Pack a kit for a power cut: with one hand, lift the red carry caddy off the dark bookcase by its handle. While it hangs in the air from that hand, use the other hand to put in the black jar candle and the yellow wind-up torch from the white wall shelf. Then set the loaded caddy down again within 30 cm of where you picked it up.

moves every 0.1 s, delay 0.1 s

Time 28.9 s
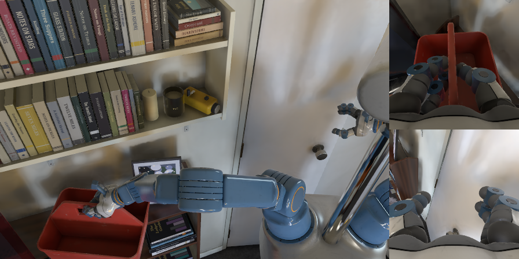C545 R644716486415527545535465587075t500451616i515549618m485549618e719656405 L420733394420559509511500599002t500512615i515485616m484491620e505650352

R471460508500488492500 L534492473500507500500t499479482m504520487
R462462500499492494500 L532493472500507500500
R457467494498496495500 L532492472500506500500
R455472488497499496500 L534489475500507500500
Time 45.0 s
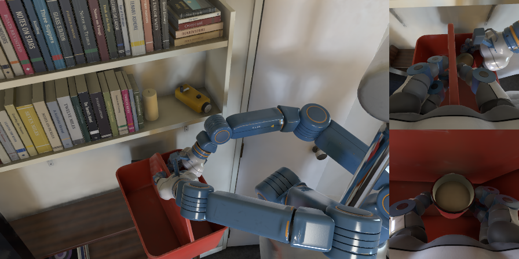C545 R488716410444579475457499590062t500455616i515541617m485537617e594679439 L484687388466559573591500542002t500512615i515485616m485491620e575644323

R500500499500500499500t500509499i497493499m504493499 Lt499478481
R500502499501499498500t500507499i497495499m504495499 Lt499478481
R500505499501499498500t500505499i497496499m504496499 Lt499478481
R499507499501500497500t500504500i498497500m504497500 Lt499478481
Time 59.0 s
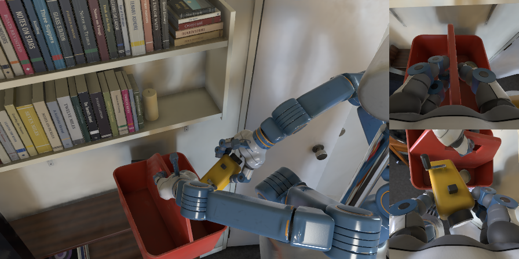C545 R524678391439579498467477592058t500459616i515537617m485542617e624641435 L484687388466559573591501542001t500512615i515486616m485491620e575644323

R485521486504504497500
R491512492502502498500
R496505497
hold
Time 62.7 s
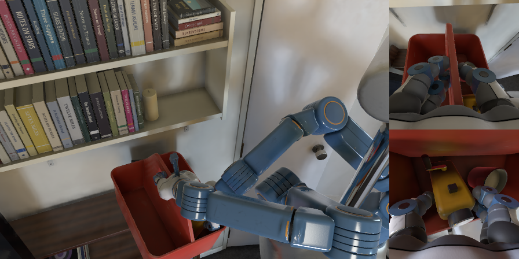C545 R508714380460591514466471590060t500458616i516539617m486543617e591653417 L484687388465559573591501542002t500513615i515486616m485491620e576645323

Rt500504500
hold
R501501500t500503500i499498500m500498500
Rt500501500i500499500m500499500
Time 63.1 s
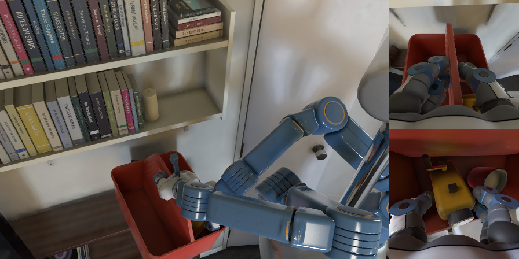C545 R508714380460591514466471590061t500458616i516539617m486544617e591653417 L484687388465559573591501542002t500513615i515486616m485491620e576645323

Rt500499500i500501500m500501500
Rm500501500
Rt500498500i500502500m500502500 Lt500476477i497515490m504516490
Rt500497500i500503500m500503500
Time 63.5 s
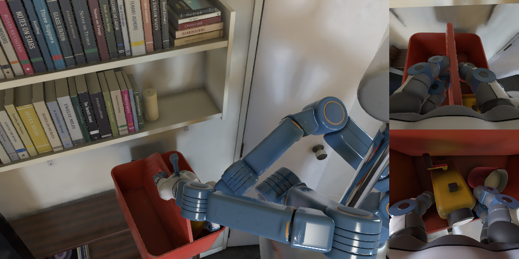C545 R508714380460591514466472590063t500457616i516540617m486545617e591653417 L484687388465559573591501542002t500513615i515486616m485490620e576645323

Rt500494500i500508500m500506500
Rt500493500i499509500m499506500
Rm499503500
hold
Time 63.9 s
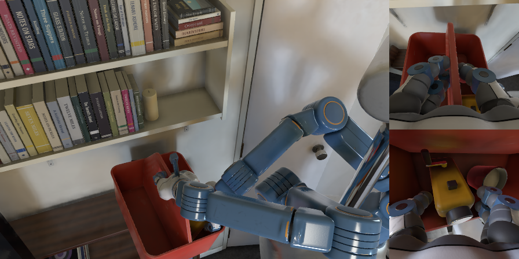C545 R508714380460591514466472590075t500451616i516547618m486550617e591653418 L484687388465559573591501542001t500513615i516486616m485491620e575645323

hold
hold
R501498500
R503496500500500502500
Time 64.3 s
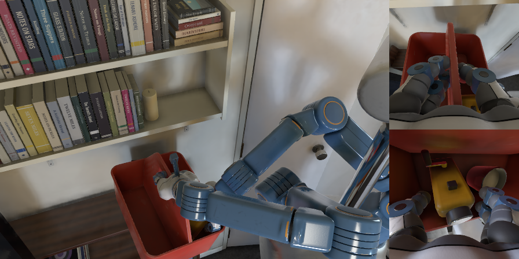C545 R508714380460591514466472590078t500449616i515550617m485550617e591653418 L484687388465559573591501542001t500513615i516486616m485491620e575645323

R505493501500499504500
R508489502501497506500
R511484502501496508500 Li496514491m504515491
R512482503501497509500
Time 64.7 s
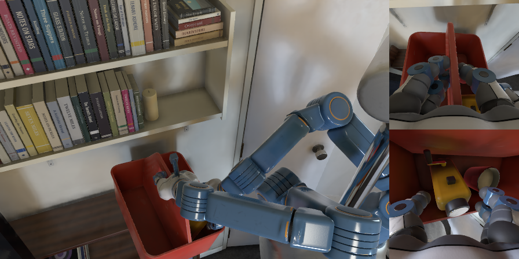C545 R510711380454588513466469589078t500449616i515550617m485550617e595651419 L484687388466559573591501542001t500513615i516486616m485491620e575645323

R512482503500497510500
R514479505499498511500
R517475508497501511500e530486514
R520472511494505509500e532487515
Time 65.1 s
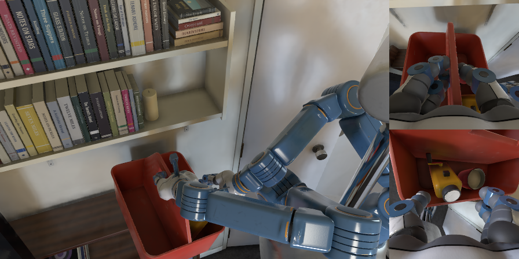C545 R516702382440579511469464588078t500449616i515550617m485550617e605644424 L484687388466559573591501542001t500513615i516486616m485491620e575645323

R521471515491509507500e534488513
R521471517489511507500e535488511
R520472515489511507500e535490509
R518474514490510506500
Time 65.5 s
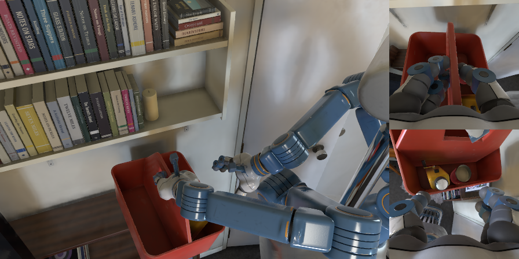C545 R524689389432573509485474595078t500449616i515550617m485550617e620638430 L484687388466559573591501542001t500512615i516486616m485490620e575645323

R516478512492509504500
R512484509494506503500
R507490505497503502500
R503495502499502501500
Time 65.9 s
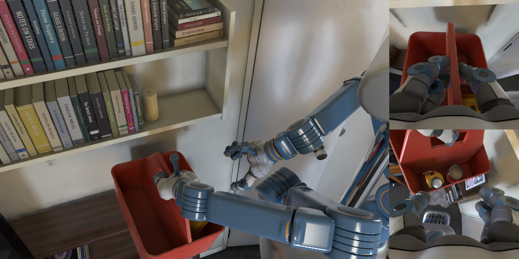C545 R530681394429570509497484599078t500449616i515550617m485550617e632635432 L484687388465559573591501542001t500512615i516486616m485490620e575645323

hold
R500500500500500500500
hold
hold
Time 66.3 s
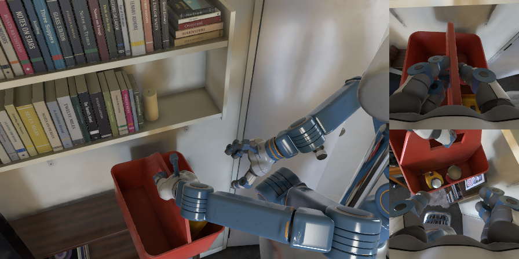C545 R530680394429569509498485599078t500449616i515550617m485550617e633635432 L484687388465559573591501542001t500512615i516486616m485490620e575645323

Le501491508
Le502480519
Le502474527
Le501474530
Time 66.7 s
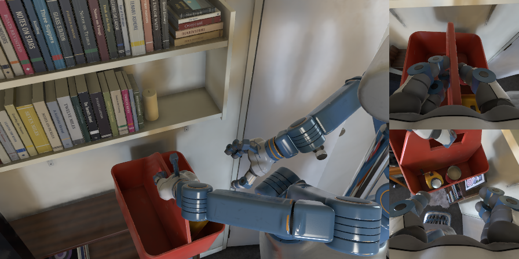C545 R530680394429569509498485599078t500449616i515550617m485550617e633635432 L484687388466559573591501542001t500512615i516486616m485490620e576641327

Lt500476476i495513492m503516490e499475531
L501498499e498479528
L499500498500499500500e497489516
L497502497500497499500e497497505
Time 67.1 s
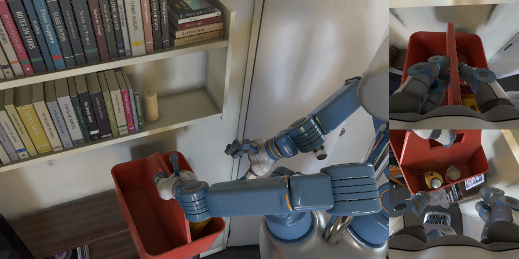C545 R531680394429569509498485599078t500449616i515550617m485550617e633635432 L484688388465559573591501542001t500512615i516486616m485490620e576630339

L494506496500494499500e496499501
L490511495500492500500e494500500
L486516494500489500500e491501498
L482520493500487500500e488502495
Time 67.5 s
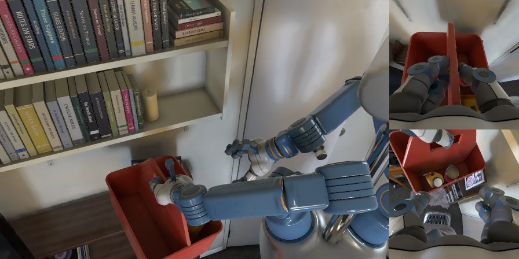C545 R531681394429569509498485599078t500449616i515550617m485550617e633635432 L480692386459559569586500551001t500512615i516486616m485490620e573630340

L479523492500484500500e484505493
L478526491500483500500e482508488
L478527490500483500500e480512484
L478527490500483500500e478518480
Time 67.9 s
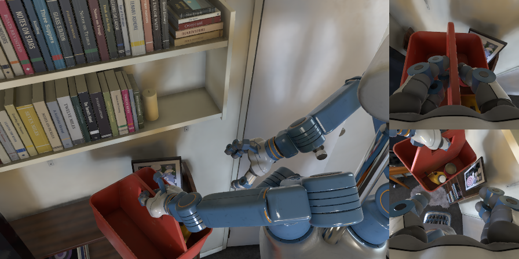C545 R530680394429569509498485599078t500449616i515550617m485550617e633635432 L470704383444559558572500570001t500512615i516486616m485490620e566632335

L477526492499483500500
L476525494499483500500
L473525497500483500500
L469524501500483500500e457537480
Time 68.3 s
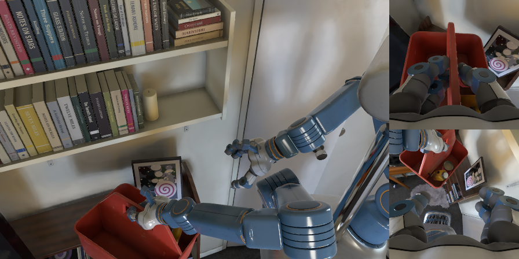C545 R531680394429569509498485599078t500449616i515550617m485550617e633635432 L459717380431559542552500586001t500512615i516486616m485490620e555642325

R501500500 L465520506500485500500e452535490
L463517511500486500500e449528501
L462512516500488501500
L463507520500491501500
